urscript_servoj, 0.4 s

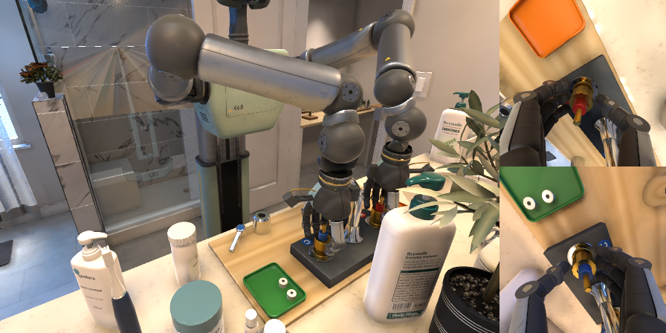R joints 109 18 -116 87 -71 23 -1, 560 -93 82, -8 3 -100, -93 35 8, 41, tips 0 -30 145, 23 28 146, 0 29 147, -23 28 147. L joints 116 13 -128 88 -64 29 -54, 562 110 82, -7 6 -100, 81 -58 -9, 41, tips 0 30 145, 23 -28 146, 0 -29 147, -23 -28 147. Torso joints 756. Base. Camera 863 -468 467, -77 48 -41, 53 85 -1
servoj([1.8975, 0.3128, -2.0224, 1.5189, -1.2350, 0.4055, -0.0172]) # right
rq_move(172) # right
set_thumb([0.000, -0.030, 0.145]) # right
set_index([0.023, 0.028, 0.146]) # right
set_middle([0.000, 0.029, 0.147]) # right
set_ring([-0.023, 0.028, 0.147]) # right
servoj([2.0171, 0.2241, -2.2262, 1.5389, -1.1188, 0.4984, -0.9422]) # left
rq_move(172) # left
set_thumb([0.000, 0.030, 0.145]) # left
set_index([0.023, -0.028, 0.146]) # left
set_middle([0.000, -0.029, 0.147]) # left
set_ring([-0.023, -0.028, 0.147]) # left
set_torso([0.756])
set_base([0.000, 0.000, 0.0000])

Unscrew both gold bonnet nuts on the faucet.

servoj([1.8483, 0.4025, -1.9230, 1.5977, -1.2505, 0.2957, 0.8674]) # right
set_index([0.023, 0.027, 0.146]) # right
set_ring([-0.023, 0.027, 0.147]) # right
servoj([2.0381, 0.2187, -2.2286, 1.6022, -1.1086, 0.4239, -1.7604]) # left
rq_move(173) # left
set_ring([-0.023, -0.027, 0.147]) # left
set_base([0.000, 0.000, 0.0003])
